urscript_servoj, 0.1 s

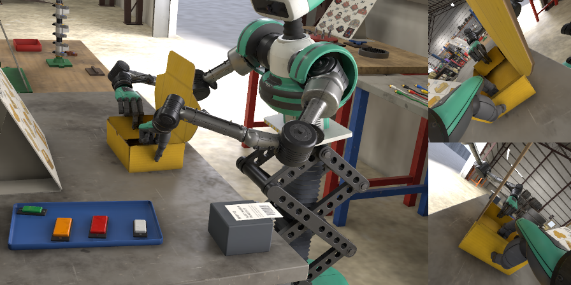R joints 52 31 -28 81 101 -82 -69, 544 -92 57, 1 44 -90, -4 90 44, 27, tips 15 24 124, 23 66 125, 6 66 125, -10 43 63, -22 40 58. L joints 63 45 -45 88 100 -77 -60, 539 141 48, 4 -15 -99, -2 99 -15, 3, tips 15 -37 124, 19 -55 124, 5 -55 125, -11 -44 55, -22 -42 51. Torso joints 181. Base. Camera 1019 1712 688, -36 -87 -34, -93 35 9
servoj([0.9086, 0.5329, -0.4878, 1.4132, 1.7655, -1.4283, -1.1991]) # right
rq_move(183) # right
set_thumb([0.015, 0.024, 0.124]) # right
set_index([0.023, 0.066, 0.125]) # right
set_middle([0.006, 0.066, 0.125]) # right
set_ring([-0.010, 0.043, 0.063]) # right
set_little([-0.022, 0.040, 0.058]) # right
servoj([1.0915, 0.7767, -0.7941, 1.5311, 1.7497, -1.3425, -1.0547]) # left
rq_move(246) # left
set_thumb([0.015, -0.037, 0.124]) # left
set_index([0.019, -0.055, 0.124]) # left
set_middle([0.005, -0.055, 0.125]) # left
set_ring([-0.011, -0.044, 0.055]) # left
set_little([-0.022, -0.042, 0.051]) # left
set_torso([0.181])
set_base([0.000, 0.000, 0.0000])

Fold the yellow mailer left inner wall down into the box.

servoj([0.9079, 0.5067, -0.5050, 1.3713, 1.7551, -1.4241, -1.2104]) # right
rq_move(180) # right
set_thumb([0.015, 0.023, 0.125]) # right
set_index([0.024, 0.068, 0.125]) # right
set_middle([0.006, 0.068, 0.125]) # right
set_ring([-0.010, 0.042, 0.064]) # right
set_little([-0.021, 0.040, 0.059]) # right
servoj([1.0711, 0.7689, -0.8075, 1.4964, 1.7511, -1.3466, -1.0691]) # left
rq_move(255) # left
set_thumb([0.020, -0.074, 0.104]) # left
set_index([0.020, -0.039, 0.117]) # left
set_middle([0.005, -0.037, 0.114]) # left
set_ring([-0.011, -0.043, 0.056]) # left
set_little([-0.021, -0.042, 0.051]) # left
set_torso([0.179])
set_base([0.000, 0.000, -0.0005])
